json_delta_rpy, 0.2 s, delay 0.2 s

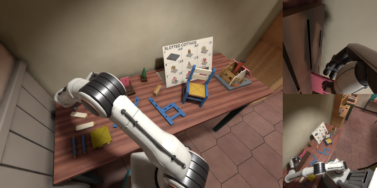R 639 318 80, 26 -86 -44, 96 28 0, 15, tips 22 48 176, 34 84 178, 9 85 178, -14 57 94, -31 56 84. Base. Camera 17 151 726, 63 -7 -78, -10 -99 0

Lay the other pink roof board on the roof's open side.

{"arm": {"grip": 0.02, "thumb": {"thumb_x": 0.1, "thumb_y": 1.9, "thumb_z": 0.0}, "index": {"index_x": 0.0, "index_y": -1.8, "index_z": 0.4}, "middle": {"middle_x": 0.0, "middle_y": -2.9, "middle_z": 0.0}}}
